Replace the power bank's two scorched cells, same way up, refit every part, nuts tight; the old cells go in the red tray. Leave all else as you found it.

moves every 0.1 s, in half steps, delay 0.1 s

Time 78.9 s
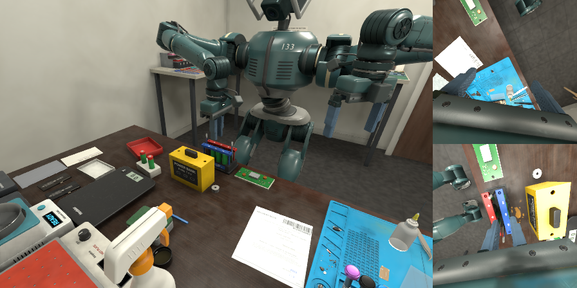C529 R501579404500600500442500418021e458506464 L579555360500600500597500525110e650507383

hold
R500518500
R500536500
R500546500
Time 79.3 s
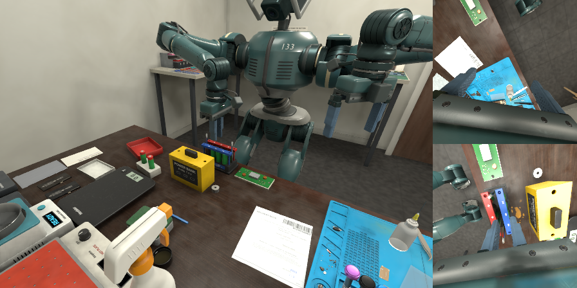C529 R500581405500600500442500418021e458507464 L579555360500600500597500525110e650507383

R500544500
R500534500
R500522500e504506493
R500510500
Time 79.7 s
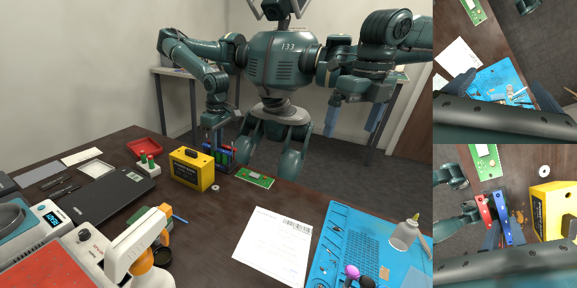C529 R500590405500600500442500418021e458512462 L579555360500600500597500525110e650507383

hold
R500500500
hold
R500500500500500500487
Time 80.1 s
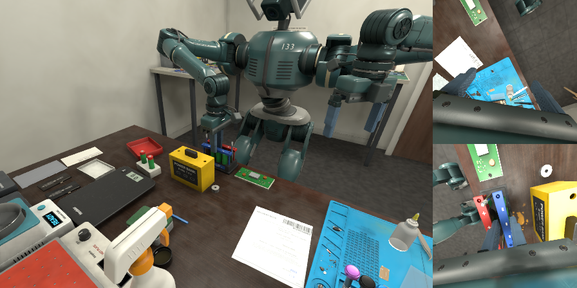C529 R501591405500600500442500418021e458512462 L579555360500600500597500525110e650507383

hold
hold
hold
R500498500500500500493
R500484497
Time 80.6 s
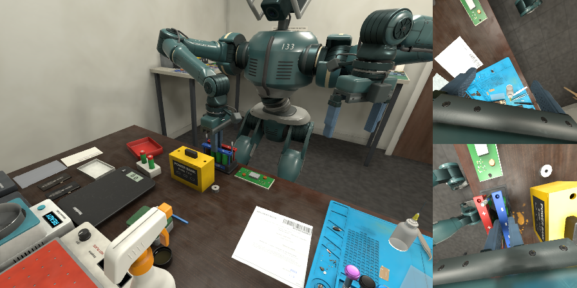C529 R501591404500600500442500418015e458512462 L579555360500600500597500525110e650507383

R504470490
R516472468
R531484443
R544498419
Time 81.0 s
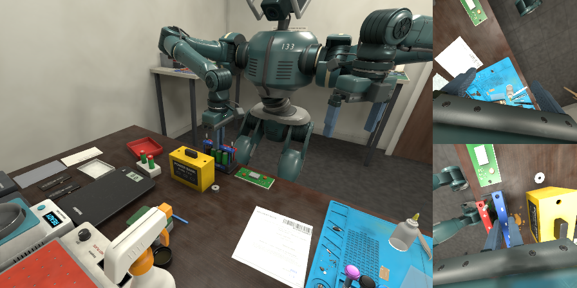C529 R503586400500600500442500418015e460510460 L579555361500600500597500525110e650507383

R550512405
R550532405
R544550416
R532566438
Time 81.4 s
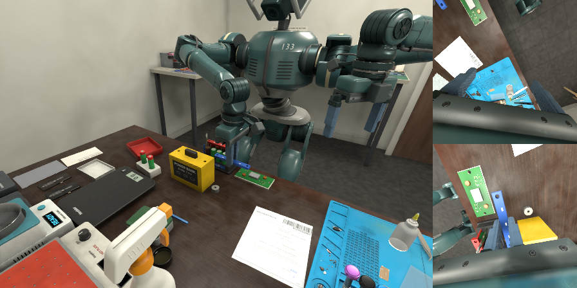C529 R513590380501600501442501418015e476517446 L579555360500600500597500525110e650507383

R521574461
R510566479
R503552492499498501500
R500534497
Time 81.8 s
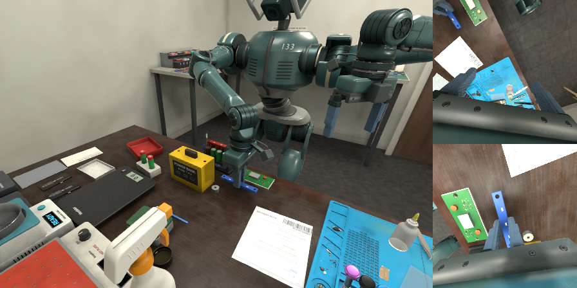C529 R517604373501600501442501418015e488528439 L579555360500600500597500525110e650507383

R500520500
R500510500
R500504500
hold
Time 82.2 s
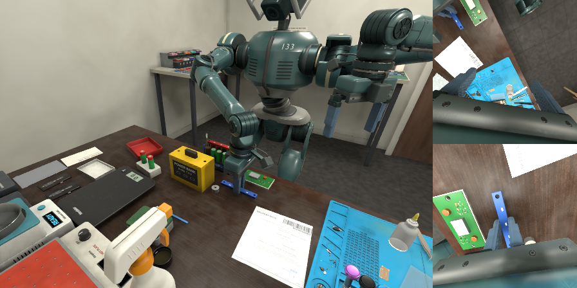C529 R518608373500600500443500418015e490531439 L579555360500600500597500525110e650507383

hold
R500500500500500500510
R500500500500500500507
hold
hold
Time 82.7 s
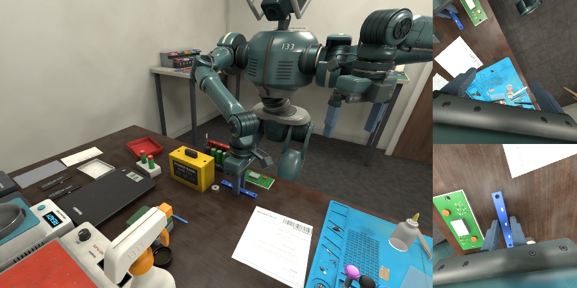C529 R518608373500600500443500418022e489531439 L579555360500600500597500525110e650507383

R500490500
R500472500
R499446501
R497418506
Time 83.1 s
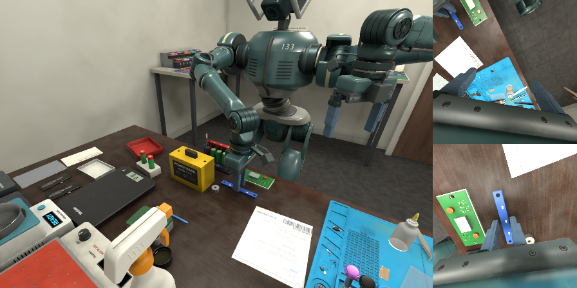C529 R517604373500600500443500418022e489530439 L579555360500600500597500525110e650507383

R495400513
R492394524500502500500e470426518
R485404542
R480424563
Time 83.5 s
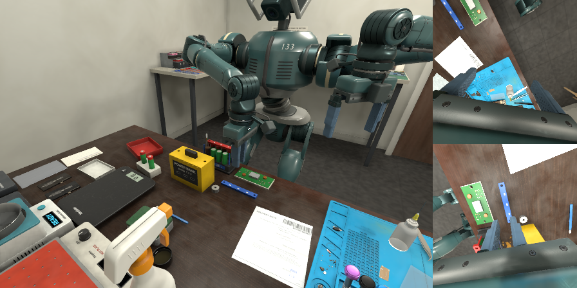C529 R516583377500600500442500418022e483517442 L579555360500600500597500525110e650507383

R474456583
R468490597
R467512601
R470520596
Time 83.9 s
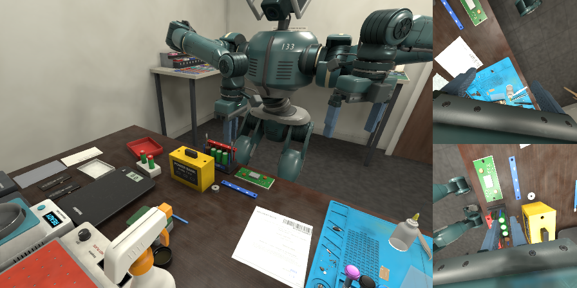C529 R510575395500600499442499418022e468506453 L579555360500600500597500525110e650507383

R476520582
R483516558
R489510532
R495506513
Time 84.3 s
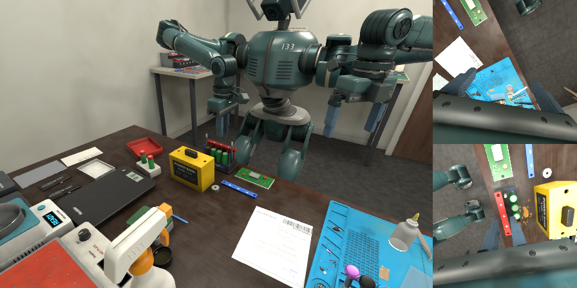C529 R505579410500600499442499418022e458505465 L579555360500600500597500525110e650507383

hold
hold
hold
R500518500
R500538500
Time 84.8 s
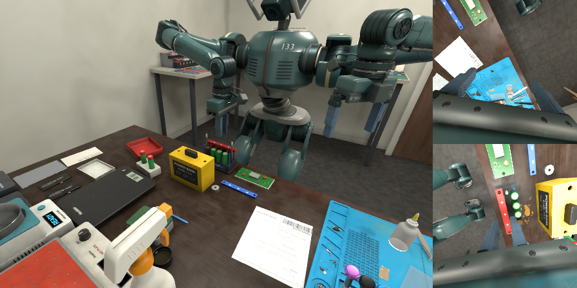C529 R505579411500600500442500418022e457505466 L579555360500600500597500525110e650507383

R500546500
R500544500
R500534500
R500522500e503506494
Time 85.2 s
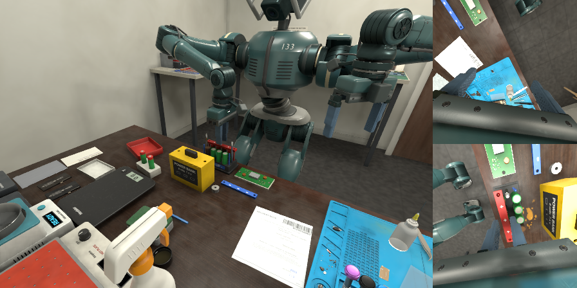C529 R505588411500600500442500418022e457510464 L579555360500600500597500525110e650507383

R500510500e503498497
hold
R500500500
hold
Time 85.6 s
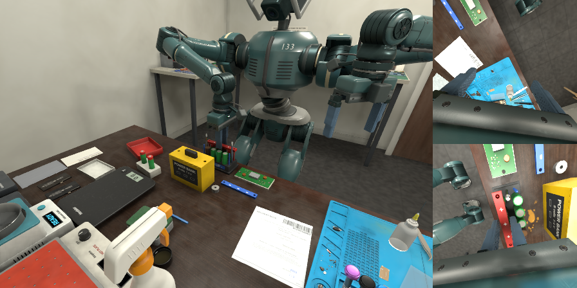C529 R505591411500600500442500418022e457510463 L579555360500600500597500525110e650507383

R500500500500500500486
hold
hold
hold
R500496500
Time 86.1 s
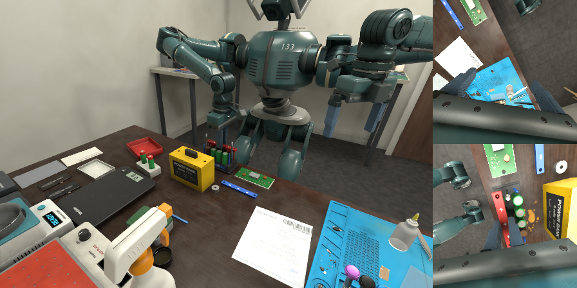C529 R505591411500600500442500418015e457510463 L579555360500600500597500525110e650507383

R500480500
R497458500
R489430508
R474414519
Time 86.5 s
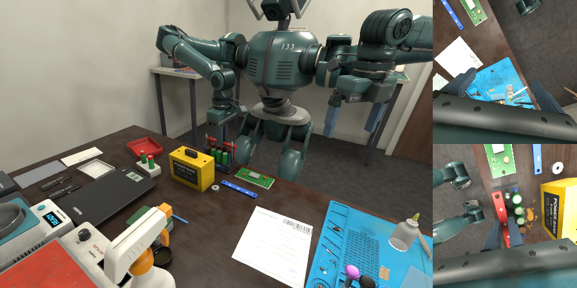C529 R505586411500600500442500418015e457508464 L579555360500600500597500525110e650507383

R450426537
R428454552501500499500
R412488562e453500592
R407518567e455512598
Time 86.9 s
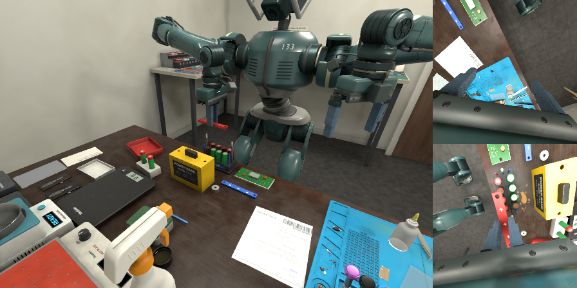C529 R495572418500600500442500418015e450502478 L579555360500600500597500525110e650507383

R412546565
R421564556
R440576544
R458582532
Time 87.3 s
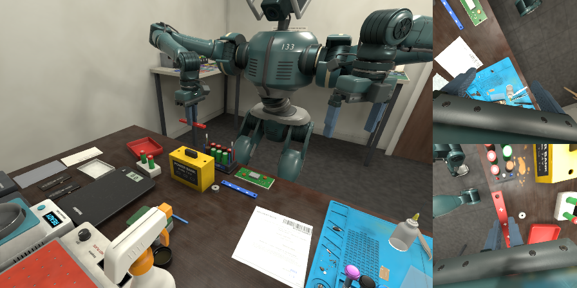C529 R475580432500600500442500418015e442508497 L579555360500600500597500525110e650507383

R473590521
R481588512e494534500
R490574507e499526490
R497556503500498500500
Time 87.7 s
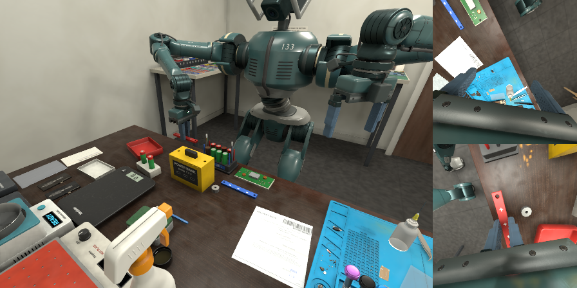C529 R468599437500600500442500419015e439517501 L579555360500600500597500525110e650507383

R500538500
R501522499
R500510500
R500502500
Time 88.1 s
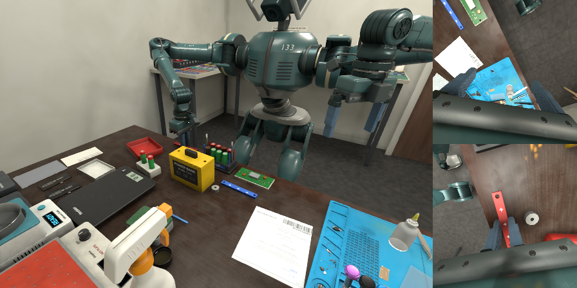C529 R468608437500600500443500418015e439520499 L579555360500600500597500525110e650507383

hold
hold
R500500500500500500510
R500500500500500500507
hold
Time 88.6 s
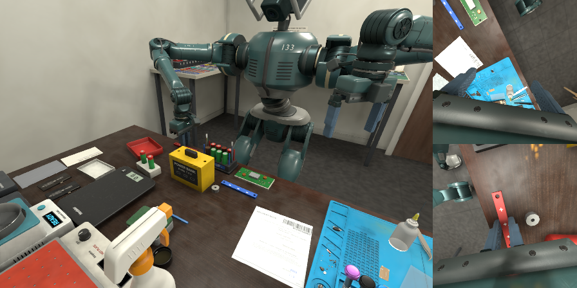C529 R468608437500600500443500418020e439521498 L579555360500600500597500525110e650507383

hold
R500490500
R501470499
R513446488
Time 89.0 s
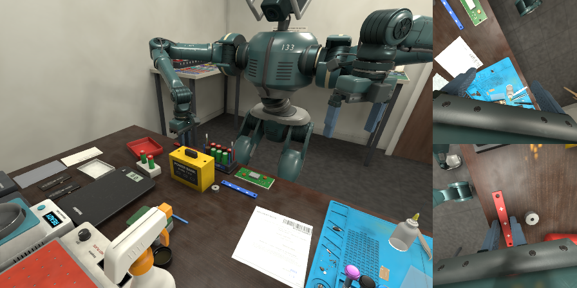C529 R468607437500600500443500418022e439520499 L579555360500600500597500525110e650507383

R530428474
R546418459
R556418446500502500500e521456441
R564426439e527454433
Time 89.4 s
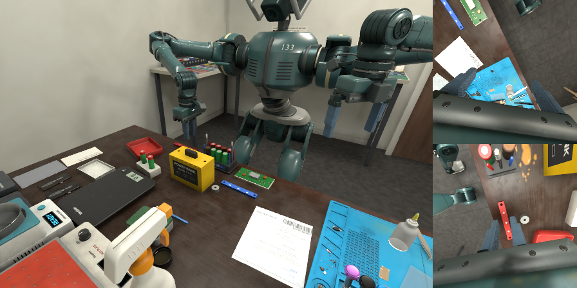C529 R477589429500600500442500418022e442512492 L579555360500600500597500525110e650507383

R569430436
R569444439
R562462443
R548486457
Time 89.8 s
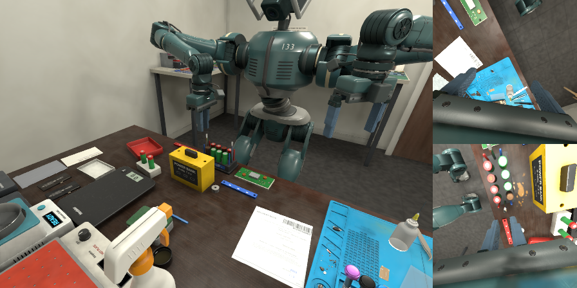C529 R490577417500600500442500418022e448506480 L579555360500600500597500525110e650507383

R529512475
R512520489
R502512496
hold
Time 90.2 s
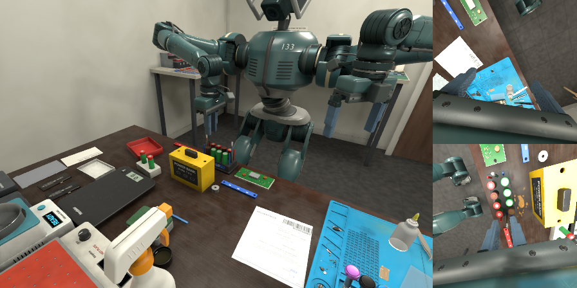C529 R496579412500600500442500418022e452506471 L579555360500600500597500525110e650507383

hold
R520502495
R540504490
R550516486
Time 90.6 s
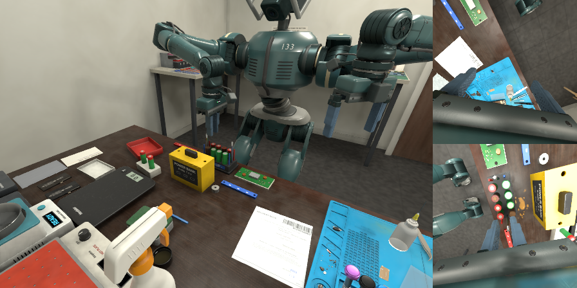C529 R499579412500600500442500418022e453507470 L579555360500600500597500525110e650507383

R550532486e529510458
R534548489e522514468
R516554496
R506552500
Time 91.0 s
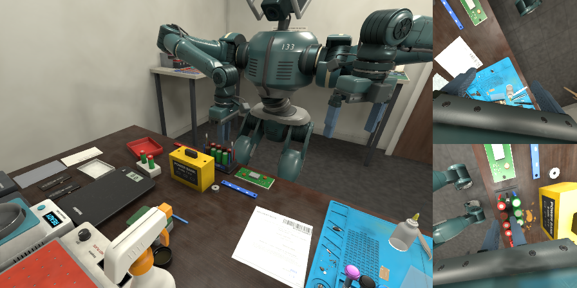C529 R507587409500600500442500418022e458509462 L579555360500600500597500525110e650507383

R500544500
R500534500
R500522500
R500510500
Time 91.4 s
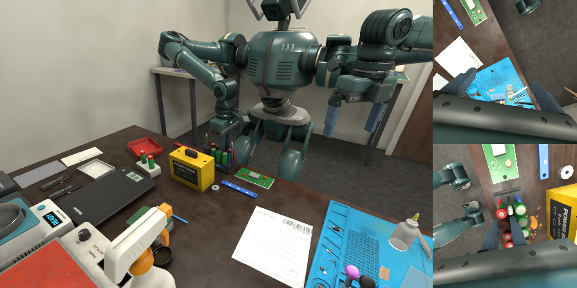C529 R507596409500600500442501419022e459514460 L579555360500600500597500525110e650507383

hold
R500500500
hold
R500500500500500500487
hold
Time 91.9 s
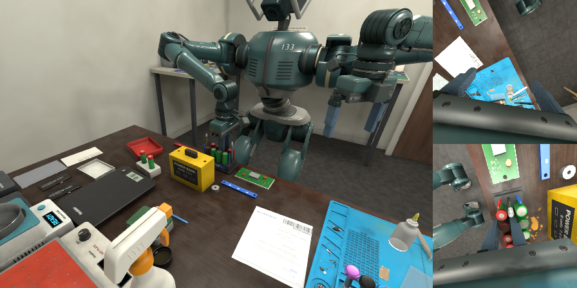C529 R507597409500600500442500419020e459515460 L579555360500600500597500525110e650507383

hold
hold
R500496500
R500482500
R500464500
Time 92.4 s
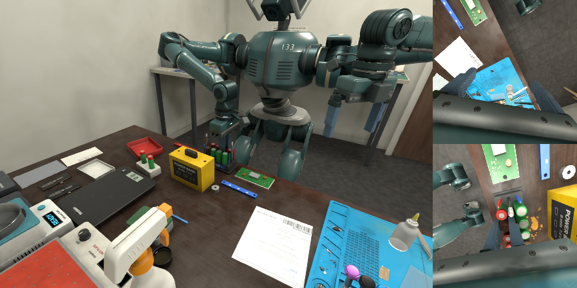C529 R507595409500600500442500419017e459514460 L579555360500600500597500525110e650507383

R500450500
R500438500
R501418499496502496500
R499400499493502490500
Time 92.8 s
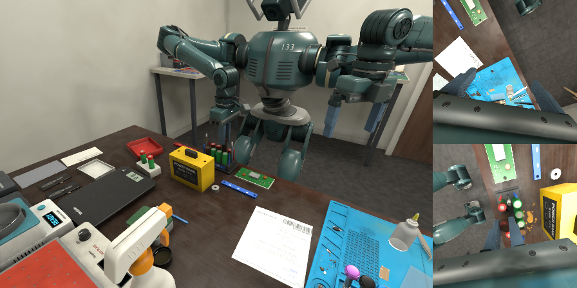C529 R507584409501600500442500419017e458509462 L579555360500600500597500525110e650507383

R487402501488504481500
R472420505482508476500
R442450514475510468500e435514609
R416480522471512464500e429542637
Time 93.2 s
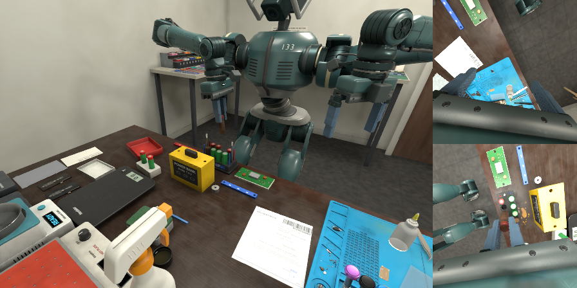C529 R503565410516598488438500421017e451504474 L579555360500600500597500525110e650507383

R400506526471512464500e440562643
R398522526471510467500e462566634
R398532526474508470500
R398540529475508474500
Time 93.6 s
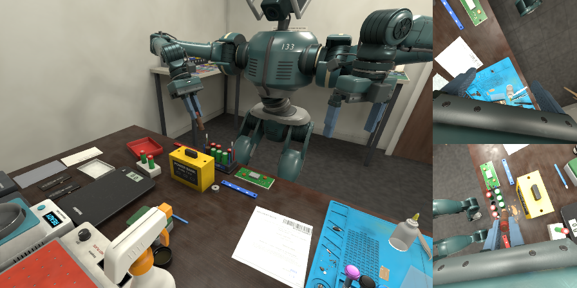C529 R481566415538586465432500426017e439515503 L579555360500600500597500525110e650507383

R396542527476510475500
R398544526476510478500
R399546527476508478500
R398546529476508478500
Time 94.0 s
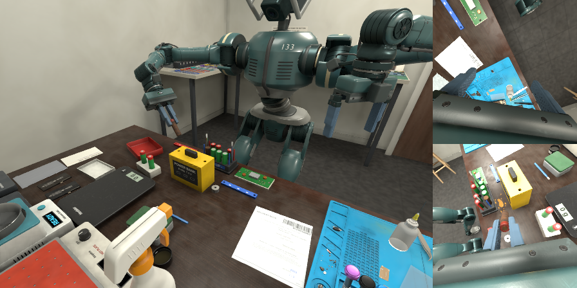C529 R459576421549570448427500431017e439527523 L579555360500600500597500525110e650507383

R396544527475506480500
R398544526478506483500
R403544526483504485500
R413540525489504491500e499524473
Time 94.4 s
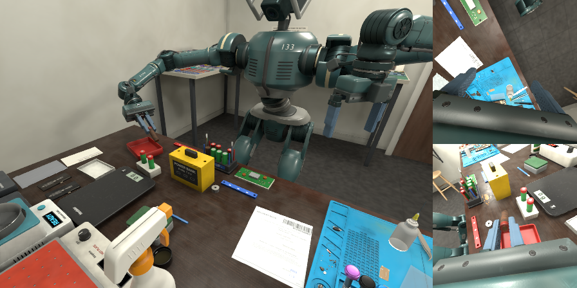C529 R436585428556552435424500435017e440535528 L579555360500600500597500525110e650507383

R433530520493502496500e498516469
R456520512
R480512505
hold
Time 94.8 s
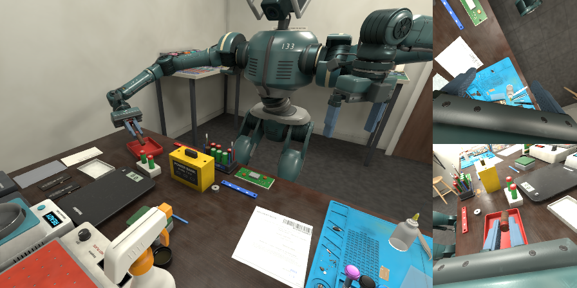C529 R424591431557547432423500436017e440539522 L579555360500600500597500525110e650506383

hold
hold
R496512498
R493526498
R496534498
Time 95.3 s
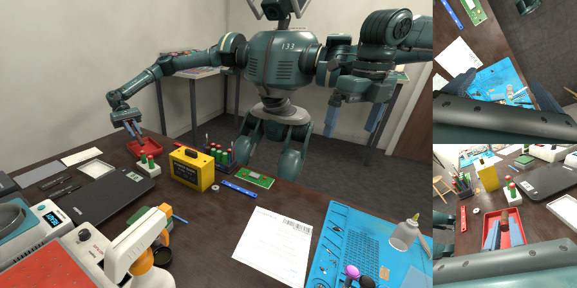C529 R423592432557547432423500436017e440540520 L579555360500600500597500525110e650506383

R500532500
R500526500
R500518500
hold
